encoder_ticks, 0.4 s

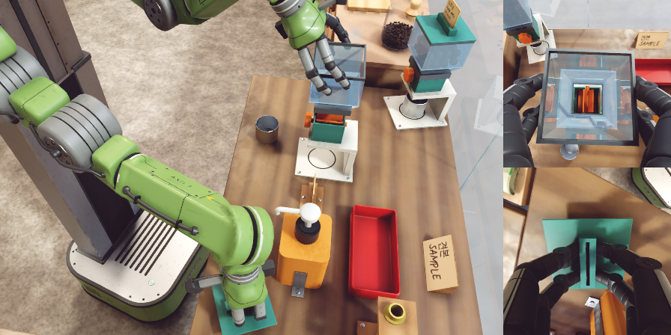R joints 8 17 56 21 142 115 2, 604 -274 46, 0 0 -100, -67 74 0, 12, tips 18 -13 146, 18 15 146, -18 15 146, -18 -14 146. L joints -17 -10 82 60 114 125 -111, 601 134 289, 57 21 -79, 29 -96 -4, 91, tips 18 55 147, 18 -51 147, -18 -52 147, -18 55 146. Torso joints 815. Base. Camera 746 -523 817, -27 55 -79, 90 44 0
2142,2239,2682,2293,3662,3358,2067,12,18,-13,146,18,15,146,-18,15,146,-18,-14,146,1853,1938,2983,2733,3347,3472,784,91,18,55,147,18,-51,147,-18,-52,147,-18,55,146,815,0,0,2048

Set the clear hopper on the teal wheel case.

2142,2238,2683,2293,3661,3358,2066,0,18,1,140,18,-5,137,-18,-5,137,-18,5,137,1848,1917,2965,2759,3353,3448,810,76,18,44,148,18,-30,146,-18,-31,147,-18,30,145,815,0,0,2048
